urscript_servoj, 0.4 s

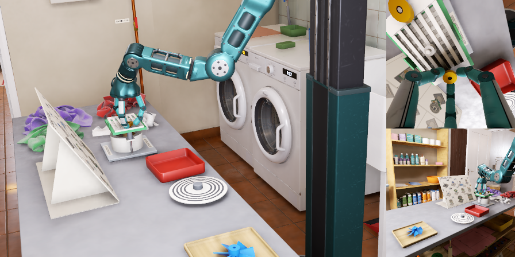R joints 16 24 82 -24 -75 -142, 537 -173 945, 0 0 -100, -59 81 0, 29, tips 0 -23 152, 19 11 152, -20 11 152. Torso joints 797. Base. Camera 625 1483 1514, -17 -92 -35, -98 20 -7
servoj([0.2721, 0.4220, 1.4374, -0.4254, -1.3053, -2.4785])
rq_move(206)
set_thumb([0.000, -0.023, 0.152])
set_index([0.019, 0.011, 0.152])
set_middle([-0.020, 0.011, 0.152])
set_torso([0.797])
set_base([0.000, 0.000, 0.0000])

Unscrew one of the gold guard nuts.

servoj([0.2185, 0.6155, 1.0984, -0.7032, -1.7141, -1.6253])
rq_move(204)
set_index([0.020, 0.012, 0.152])
set_middle([-0.019, 0.012, 0.151])
set_base([0.000, 0.000, -0.0002])
